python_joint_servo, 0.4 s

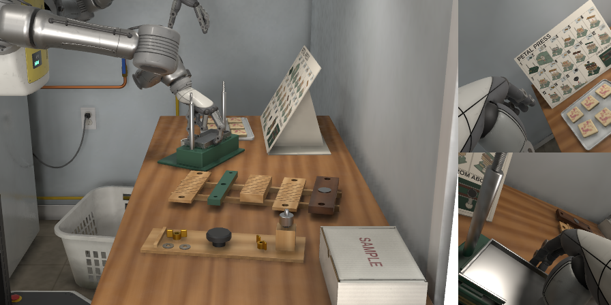R joints 81 21 -96 108 49 -97 141, 576 46 75, 2 2 -100, 85 -52 1, 68, tips 12 8 134, 26 92 136, 8 92 135, -11 47 60. L joints 0 82 22 127 75 -82 35, 503 501 322, 0 0 -100, -100 0 0, 104, tips 9 10 133, 25 -112 135, 7 -113 135, -11 -113 131. Torso joints 732. Base. Camera 644 -1862 639, 0 95 -31, 100 0 0
right.servo_j([1.416, 0.367, -1.684, 1.892, 0.852, -1.700, 2.467])
right.gripper.move(0.068)
right.move_thumb(0.012, 0.008, 0.134)
right.move_index(0.026, 0.092, 0.136)
right.move_middle(0.008, 0.092, 0.135)
right.move_ring(-0.011, 0.047, 0.060)
left.servo_j([0.002, 1.432, 0.381, 2.224, 1.317, -1.428, 0.603])
left.gripper.move(0.104)
left.move_thumb(0.009, 0.010, 0.133)
left.move_index(0.025, -0.112, 0.135)
left.move_middle(0.007, -0.113, 0.135)
left.move_ring(-0.011, -0.113, 0.131)
torso.move(0.732)
base.move(0.000, 0.000, 0.000)

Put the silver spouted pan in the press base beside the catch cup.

right.servo_j([1.426, 0.375, -1.669, 1.904, 0.866, -1.712, 2.464])
right.gripper.move(0.081)
right.move_thumb(0.011, 0.001, 0.133)
right.move_index(0.026, 0.100, 0.136)
right.move_middle(0.008, 0.101, 0.135)
right.move_ring(-0.011, 0.045, 0.065)
left.servo_j([0.003, 1.432, 0.380, 2.223, 1.317, -1.428, 0.603])
base.move(0.000, 0.000, 0.001)
